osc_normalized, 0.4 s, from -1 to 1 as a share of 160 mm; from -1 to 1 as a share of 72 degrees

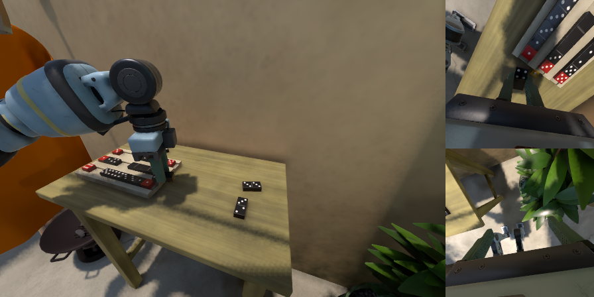R 484 -209 174, 0 0 -100, 0 -100 0, 110. L 523 282 61, 0 0 -100, 89 45 0, 23. Base. Camera 313 34 296, 80 33 -50, 38 -92 0

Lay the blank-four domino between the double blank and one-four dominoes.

[0.000, 0.000, 0.000, 0.000, 0.000, 0.000, -1.00, 0.077, 0.578, 0.006, 0.001, -0.001, -0.143, 0.99, 0.000, 0.000, 0.000]
